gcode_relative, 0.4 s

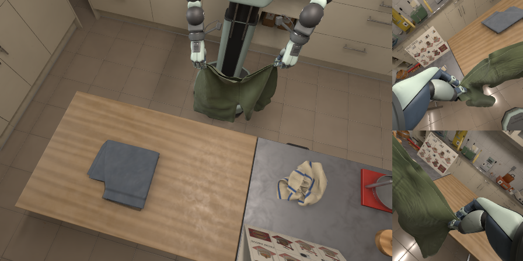R 541 -118 320, -4 27 -96, 100 4 -3, 0, tips 13 32 105, 18 43 106, 3 41 106, -11 38 102. L 520 164 404, -26 -24 -94, -94 -16 30, 0, tips 17 -38 104, 19 -46 107, 4 -32 101, -10 -38 102. Base. Camera 1171 -28 1142, -37 -6 -93, -23 97 3

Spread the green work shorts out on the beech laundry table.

T1 G91 G1 X-4.2 Y-9.4 Z36.3 A-7.7 B-1.0 C-1.4 S0.0
T2 G91 G1 X8.0 Y9.7 Z-5.0 A5.4 B-7.5 C-5.8 S0.0
